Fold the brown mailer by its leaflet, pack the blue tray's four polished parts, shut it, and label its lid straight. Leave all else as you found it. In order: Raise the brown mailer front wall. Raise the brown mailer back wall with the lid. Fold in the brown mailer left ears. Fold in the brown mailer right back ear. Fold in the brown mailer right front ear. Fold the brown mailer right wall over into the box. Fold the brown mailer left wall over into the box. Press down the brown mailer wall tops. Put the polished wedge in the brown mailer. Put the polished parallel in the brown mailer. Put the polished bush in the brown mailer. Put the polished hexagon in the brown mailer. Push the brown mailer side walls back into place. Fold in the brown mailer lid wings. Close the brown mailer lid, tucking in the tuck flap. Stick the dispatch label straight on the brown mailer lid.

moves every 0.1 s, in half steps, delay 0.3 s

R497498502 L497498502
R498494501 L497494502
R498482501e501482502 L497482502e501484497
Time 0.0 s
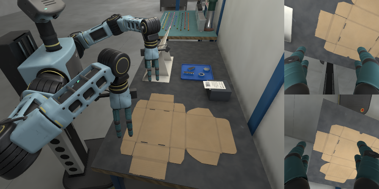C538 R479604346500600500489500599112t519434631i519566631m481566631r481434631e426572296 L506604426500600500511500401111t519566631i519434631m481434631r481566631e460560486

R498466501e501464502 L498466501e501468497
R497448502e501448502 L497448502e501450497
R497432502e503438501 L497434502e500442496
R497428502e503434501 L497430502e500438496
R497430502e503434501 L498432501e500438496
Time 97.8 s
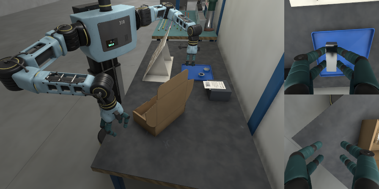C538 R467630358506600506573492567040t519472631i519528631m481528631r481472631e388564365 L576634501500600500528500596017t518516630i519483630m481483630r481517630e538561565

L405488347500526500500
L398488335500528500500
L393490330498528501500e601480336
L392490329498528501500e584478315
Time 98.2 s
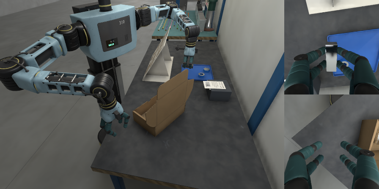C538 R467630358506600506573492567040t519472631i519528631m481528631r481472631e388564365 L567631486500600501536499593017t518516630i519483630m481483630r481517630e546560559

L392490329498528501500e566478303
L392488329498528501500e541482291
L392488329498530501500e515490290
L392488329498530501500e491492296
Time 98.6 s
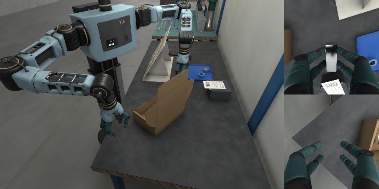C538 R467630358506600506573492567040t519472631i519528631m481528631r481472631e388564365 L552630459501600501550499587017t518516630i519483630m481483630r481517630e561557536

Re500504500 L392490329497530502500e467500303
L393494330497528502500e448506314
L398508339497526502500e434516329
L420552378497520502500
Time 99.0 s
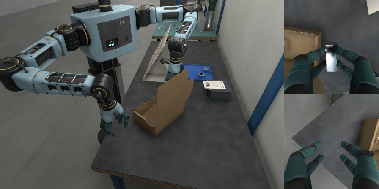C538 R467630358506600506573492567040t519472631i519528631m481528631r481472631e388564365 L536629433500600502563498578017t518516630i519483630m481483630r481517630e566555503

L448594419496514500500t501475487i499540473
L473620460
L489620485
L496600497
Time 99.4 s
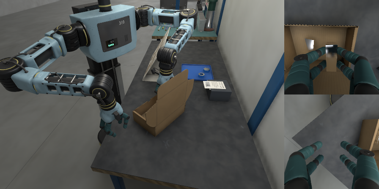C538 R466630358506600506573491567040t519472631i519528631m481528631r481472631e388564365 L521633409500600502572499569017t518516630i519483630m481483630r481517630e557557476

L499578503t500480491i499532482m499531482r499470483e485538490
L501548502t500493498i500512496m500512496r500489496
Lt500501500i500499500m500499500r500501500
Lt500503500i500497500m500497500r500503500
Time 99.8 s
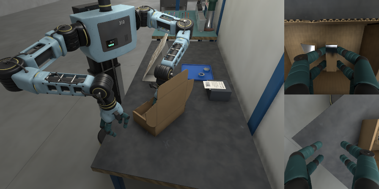C538 R467630358506600506573491567040t519472631i519528631m481528631r481472631e388564365 L519651405500600501574499567017t519516630i519483630m481483630r481517630e552567469

L502502503t500504500i500496500m500496500r500504500
hold
hold
Lt500502500i500498500m500498500
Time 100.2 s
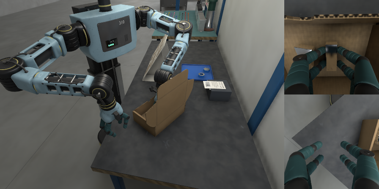C538 R466630358506600506573491567040t519472631i519528631m481528631r481472631e388564365 L519655405500600500574500567023t519519630i519480631m481480631r481520630e551570468

L501496502m500498500r500502500
L499482503t499502500i500498500m500498500
L499458503t499502501r500502501
L499420503
L503384505m500499500
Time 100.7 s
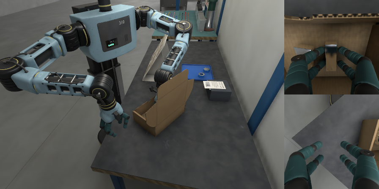C538 R466630358506600506573491567040t519472631i519528631m481528631r481472631e388564365 L519655405500600500574500567029t519522630i519477631m481477631r481522630e551570468

L515364519500492500500e529432532
Re503496498 L534364540500482500500t500506500i500494500m500494500r500506500e537426550
L566400577502462499500t500510500i500490500m500490500r500510500
L598446613503444501500
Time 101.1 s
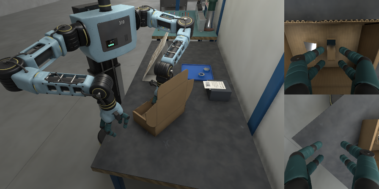C538 R466630358506600506573491567040t519472631i519528631m481528631r481472631e388564365 L519643405500600500574500567032t518524631i519476631m481476631r481524631e553565470

L618482638503430501500
L628502651503424501500e546494672
L630510654503422501500e529498679
L631514656503422501500e510502678
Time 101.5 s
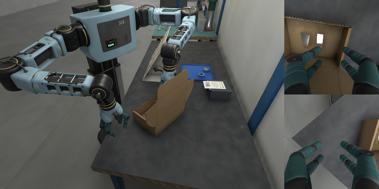C538 R466630358506600506573491567040t519472631i519528631m481528631r481472631e388564365 L530628417500600499559500581049t518533631i519468631m481468631r481532631e560556482

L631514656503422501500e493510676
L631516656502422499500e475512668
L631516656502420499500e464514653
L631516656502420499500e454512638
